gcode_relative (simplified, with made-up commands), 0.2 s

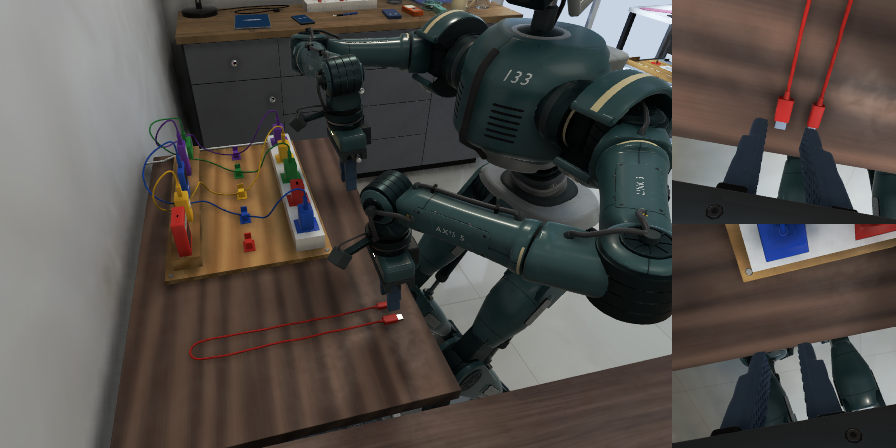R 377 -58 147, -8 2 -100, -18 -98 -1, 24. L 409 173 55, -10 2 -100, -21 -98 0, 28. Base. Camera 707 598 614, -33 -71 -62, -91 42 0

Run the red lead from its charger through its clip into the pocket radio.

G4 P0
